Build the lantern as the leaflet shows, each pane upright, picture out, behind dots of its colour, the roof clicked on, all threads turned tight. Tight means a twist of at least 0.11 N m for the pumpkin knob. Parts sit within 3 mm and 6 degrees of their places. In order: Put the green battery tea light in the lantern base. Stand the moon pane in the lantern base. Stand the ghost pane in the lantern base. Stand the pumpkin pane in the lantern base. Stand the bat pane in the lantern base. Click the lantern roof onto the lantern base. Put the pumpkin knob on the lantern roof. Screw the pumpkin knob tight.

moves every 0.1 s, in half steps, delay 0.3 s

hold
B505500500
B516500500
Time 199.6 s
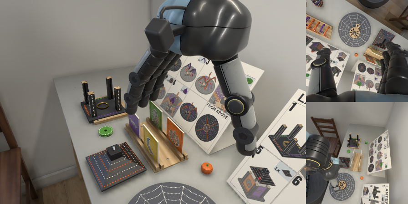C531 R521540315500600500421500561152t500408676i530590678m500590678r470590678e449395265

B527500500
B528500500
B518500500
hold
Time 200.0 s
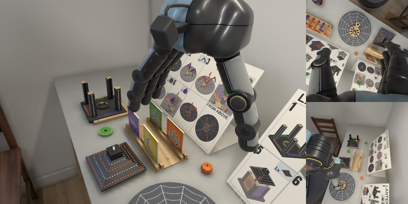C531 R523539318500600500421500561152t500408676i530590678m500590678r470590678e451395267

hold
hold
hold
Ri500502499r500502499
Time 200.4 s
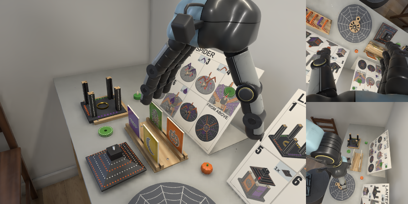C531 R527539323500600500421500561152t500408676i530590678m500590678r470590678e456395273

Ri500509496r500509496
Ri500517491r500517491
Ri500523488r500523488
Ri500520488r500520488
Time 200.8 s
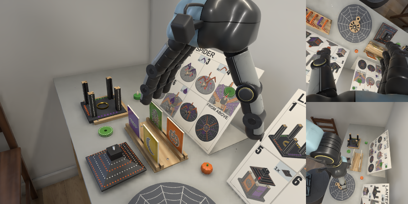C531 R527539323500600500421500561152t500408676i530591678m500590678r470591678e456395273

Ri500516489r500516489
Ri500510491r500510491
Ri500509492r500509492
Ri500505496r500505496
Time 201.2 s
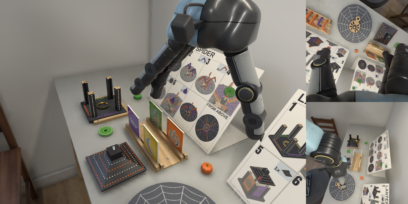C531 R527540323500600500421500561152t500407676i530616665m500590678r470616665e456395273

R499498506500502500500t500503500i500505496m500498500r500505496
R496494519500506500500t500506500m500494500
R488496543500510500500t500509500m500491500
R480508575500518500500t500510500m500490500
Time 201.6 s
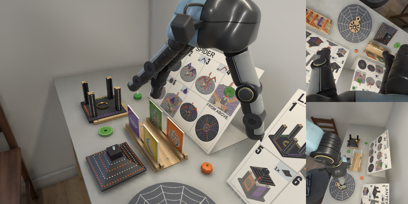C531 R527540323500600500421500561152t500407676i530622660m500590678r470622660e456395273

R475524601500526500500t500510499m500490499
R470536618500530500500t500509499m500490499
R469540622502530500500t500507500m500489500
R467542623502530500500t500506500m500489500
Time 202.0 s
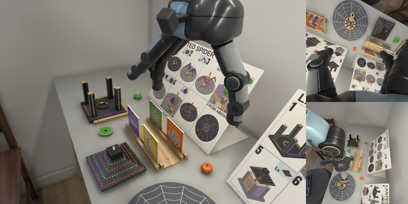C531 R525540334500600500427500569138t500418676i530623658m500579679r470623658e456396277

R469544622502532502500t500506500m500489500
R469544622502532500500t500507500m500489500
R469544622502530500500t500508500m500489500
R467542623502530500500t500508500m500495500
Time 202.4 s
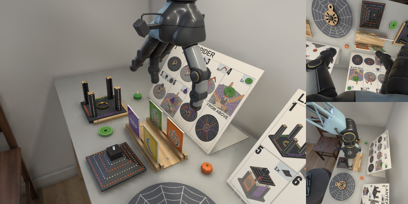C531 R519548359500600500444500583116t500426676i530623658m500566678r470623659e459403292

R469542622502530500500t500509500m500495500
R469544622502532500500t500509500
R469544622504532499500t500509500
R469544622504530497500t500503500i500501499m500491500r500501499
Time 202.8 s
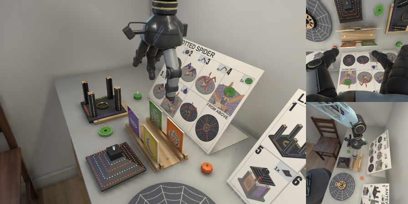C531 R512557384499600500464499593098t500434676i530623659m500555678r470623659e459413310

R469542622502530498500t500497500i500502498m500499500r500502498
R469542622502530500500t500499500
R469544622504530499500t500504500i500502498r500502498
R471544622504532499500
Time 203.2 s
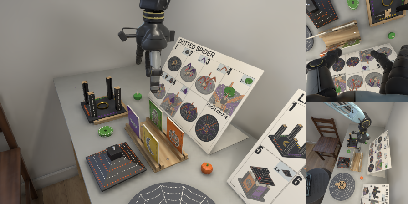C531 R506566409500600501486499599085t500442676i530623659m500550678r470623659e457426328

R471546622504532497500t500505500m500492500
R471550622504530497500t500514499i500499501m500476497r500499501
R473558611504528499500t500501500i500504496m500502500r500504496
R476568596504524499500i500504496r500504496
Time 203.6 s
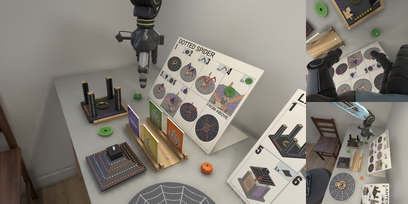C531 R500574434500600501509499600085t500444676i530622659m500552678r470622659e452443345

R484574573502518500500t500495500i500504497r500504497
R490564543502510500500i500504496r500504496
R499544516i500503498m500502500r500502498
R503520504i500501499
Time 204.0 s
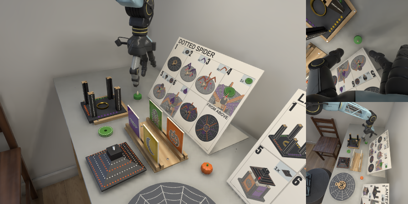C531 R494587455500600502527498596079t500447676i530622659m500549678r470622659e448467358

hold
hold
Ri500502498
hold
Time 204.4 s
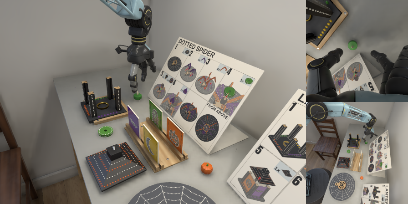C531 R493595459501600502530498595084t500445676i530625657m500552678r470625657e448479362

hold
R500516498
R497534496
R497550496
R498550498
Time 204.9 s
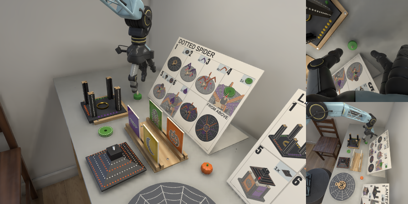C531 R493595459501600503530497595084t500445676i530623659m500552678r470625657e448479362

R500540498
R500530500
hold
R500504500
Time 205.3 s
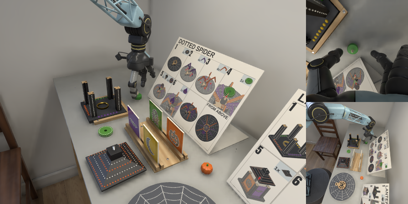C531 R493603459500600502530498595084t500445676i530623659m500552678r470625657e448484363

hold
hold
Rt500514500m500486500
hold
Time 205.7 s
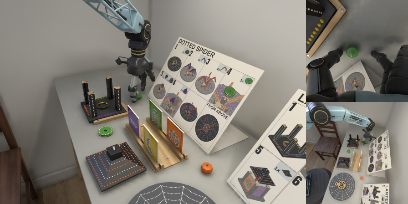C531 R493607459501600503530497595084t500445676i530623659m500552678r470625657e448487363

Rm500486500
Rm500488500
Rm500488500
Rm500488500
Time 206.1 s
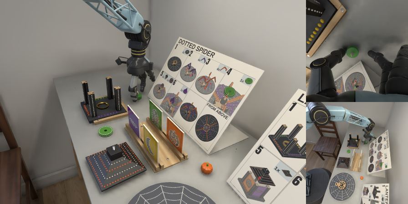C531 R493607459501600503530497595063t500455676i530623659m500541678r470625657e449487363

Rm500488499
Rm500488499
Rm500487498
Rm500488498
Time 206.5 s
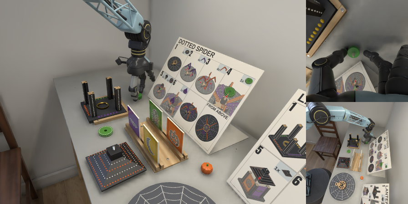C531 R493607459501600503530497595046t500459676i530623659m500528678r470625657e449487363

Rm500488497
Rm500487497
Rt500502499m500487496
R500490500t500504499m500486495
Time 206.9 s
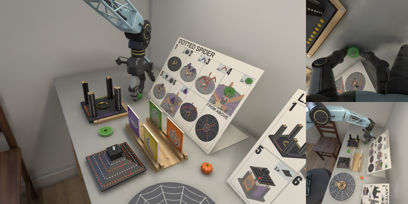C531 R493607459501600503530497595033t500458676i530623659m500514677r470625657e449487363

R500474500t500508498m500484492
R500446498t500512498m500484492
R497416496500502500500t500515497m500484492
R488396490500508500500
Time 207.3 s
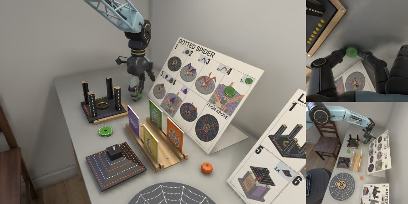C531 R493606459501600503530497595031t500455676i530623659m500510676r470625657e448486363

R478394482500516500500
R460408465500526500500e453392481
R441430448498540500500e438388476
R424446436498550500500e427388472
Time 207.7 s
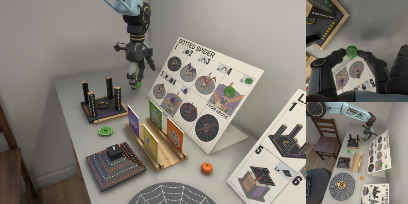C531 R492589458501600503533497594030t500456676i530623659m500510676r470625657e447474361

R416450427498556500500
R416450425498558500500
R419452428498554500500
R433474440498546500500
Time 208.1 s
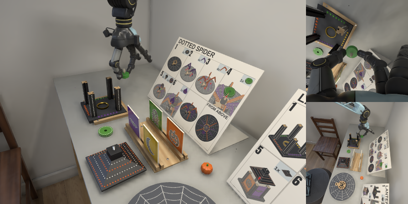C531 R479575447502600504559496581030t500456676i530623659m500510676r470625657e436451356

R450506455498534500500
R468550472496522501500
R483588487
R495608495498504500500
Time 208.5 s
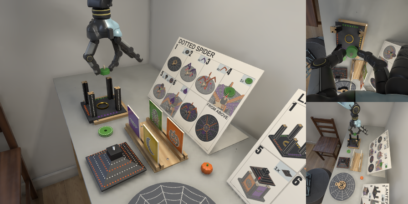C531 R464568434503600503584496555030t500456676i530623659m500510676r470625657e421432349

R500606498
R500586498500500500500
R500562500
R500536500
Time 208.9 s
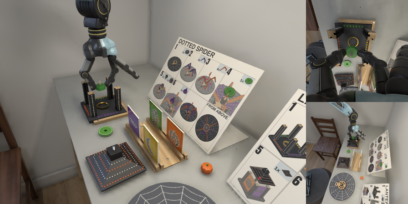C531 R461588431503600501588497548030t500456676i530623659m500510676r470625657e419441355

R500516498
hold
hold
R500508502
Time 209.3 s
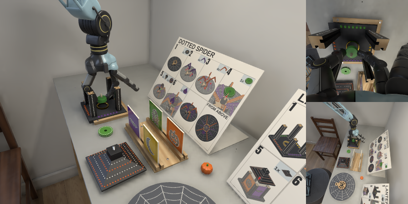C531 R461597431503600501587497549030t500456676i530623659m500510676r470625657e420447358

R501518504
R501524504
R500520502
R500516500
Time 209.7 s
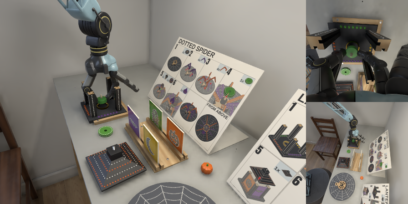C531 R461599431503600501587497549030t500456676i530623658m500510676r470625657e420447358

R500514500
hold
hold
Rt500506500m500490496
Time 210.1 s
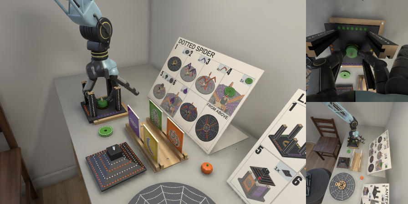C531 R461603432503600501587497549030t500456676i530623658m500510676r470625657e421451360

Rt500508500m500486494
Rt500512500m500485493
Rt500491500m500508499
Rt500482499
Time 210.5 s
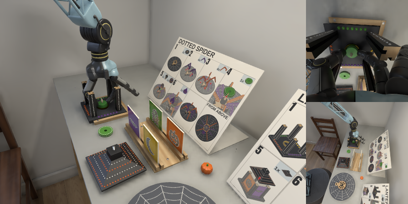C531 R461603432503600501587497549031t500455676i530623658m500510676r470625657e421451360

Rt500476498
Rt500484498i500502498m500510501
Rt500499499m500507502
Rt500507500m500505502
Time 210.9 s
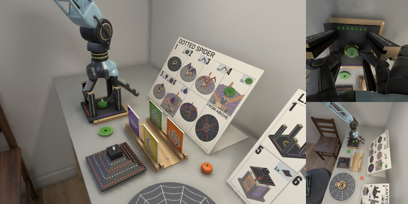C531 R461603432503600501587497549046t500446676i530623658m500515675r470625657e421451360

Rt500509501m500502502
hold
hold
Rt500502500m500499501
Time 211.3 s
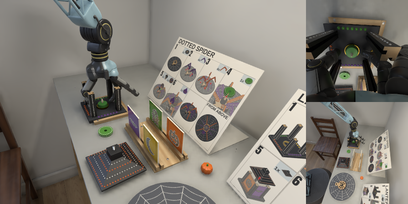C531 R461603432503600501587497549059t500440675i530623659m500523677r470625657e421451360

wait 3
R500488500t500502500i500502498
R500470500t500505500
R500442500t500509500
R500420498t500511500
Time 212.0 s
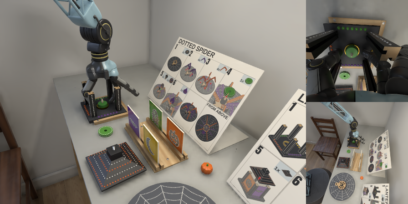C531 R461603432503600501587497549054t500445676i530623659m500522678r470625657e421451360

R500396498t500512500
R503386495t500512500
R517400480500500500500t500512500
R530430457500500498500t500512500
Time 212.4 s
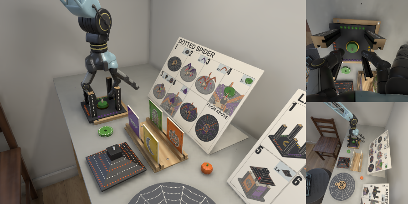C531 R461593432503600502587497548047t500452676i530622660m500522678r470625657e420444357

R550464425502500498500t500512500
R565486404501500496500t500502499m500496498e522450457
R574500390501500496500t500510497i500500499m500482493r500495504e530456457
R576504387501500496500t500502500i500503497m500501500r500500499e534462457
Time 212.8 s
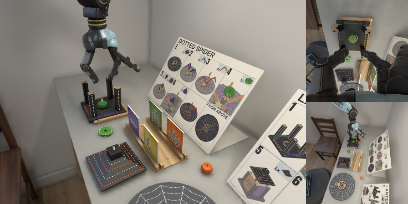C531 R465573426504600502587496549032t500467676i530622660m500522678r470625657e420428345

R576506387503500495500t500503501r500501499
R575506385503502495500t500502502
R575506385501502494500t500506498i500503497m500491497r500499502
R576506387501500494500t500501500i500504496m500502500r500500501
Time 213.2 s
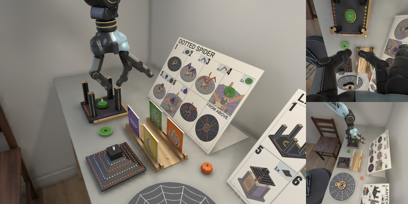C531 R477572407506600504587492549016t500473674i530619662m500512674r470622659e425421339

R574506390501500494500t500501500i500503497
R572508392503500495500t500499501i500503497m500507502
R561520406r500501499
R549532427502500498500i500503497
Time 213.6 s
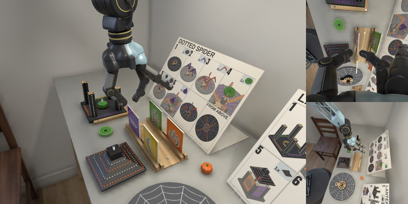C531 R493574384511599506587488548016t500476675i530619662m500516676r470624658e434415329

R527544460i500507494
R509548484
R500546498
R500540500
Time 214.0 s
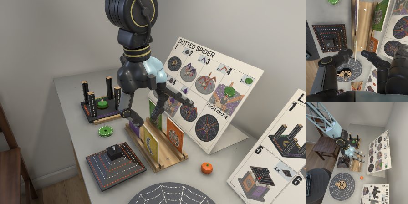C531 R506578365513599508586485548024t500475676i530617663m500522678r470623659e446413320

R500522500
hold
hold
hold
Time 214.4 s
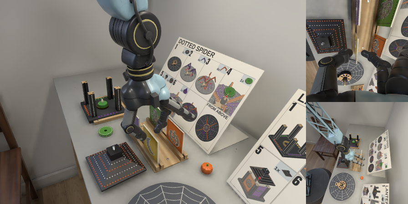C531 R507587363513599508586485548024t500475676i530624657m500522678r470623659e452418323

hold
Rt500514499m500487497
hold
Rm500488497
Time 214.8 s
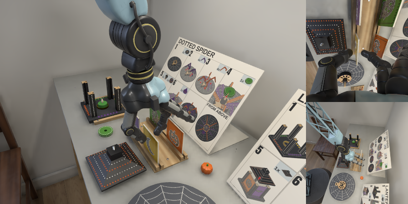C531 R507588363513599508586484548024t500475676i530625657m500522678r470623659e452419323

Rm500490498
Rt500504499m500489497
Rt500506499m500488497
Rt500509498m500487496
